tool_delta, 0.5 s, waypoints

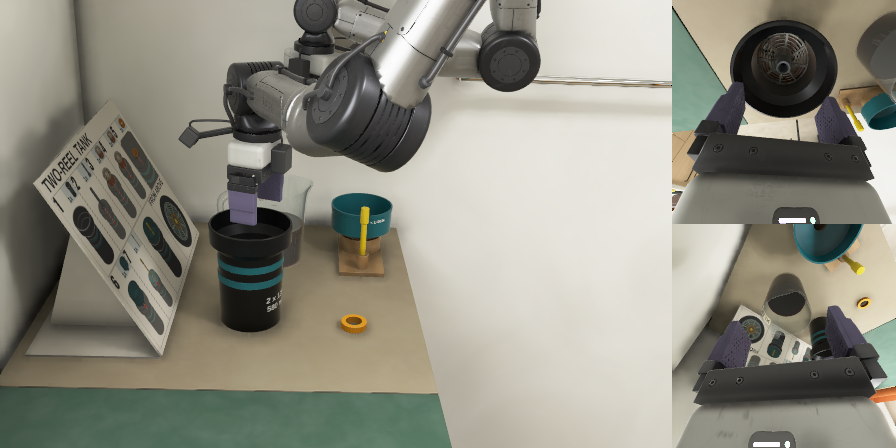R -29 370 1330, -4 100 -1, 79 2 -62, 94. L -97 441 1064, 0 100 0, 31 0 95, 88. Base. Camera 637, 2 40 91, 100 -4 0

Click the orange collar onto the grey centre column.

R500500500 L405520528500500500476 B500500500
